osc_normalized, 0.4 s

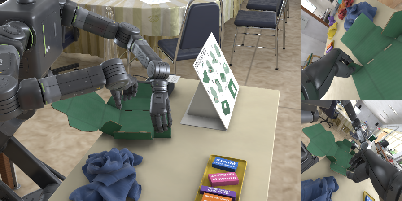R 382 -247 238, 0 25 -97, 1 97 25, 25, tips 15 27 124, 21 67 125, 4 67 125, -12 67 122, -28 69 109. L 495 -87 46, 14 0 -99, 0 100 0, 0, tips 16 -42 123, 21 -54 126, 4 -54 125, -12 -53 121, -28 -51 110. Base. Camera 625 -1453 869, -10 88 -46, 99 12 0

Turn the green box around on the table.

[0.000, 0.000, 0.000, 0.000, 0.000, 0.000, 0.47, 0.000, 0.000, 0.000, 0.000, 0.000, 0.000, 0.000, 0.000, 0.000, 0.000, 0.000, 0.000, 0.000, 0.000, 0.000, 0.090, 0.098, 0.005, 0.005, 0.006, 0.503, 1.00, 0.000, 0.000, 0.000, 0.000, 0.002, -0.006, 0.000, 0.000, 0.000, 0.000, 0.000, 0.000, 0.000, 0.000, 0.000, 0.000, 0.000, 0.000]
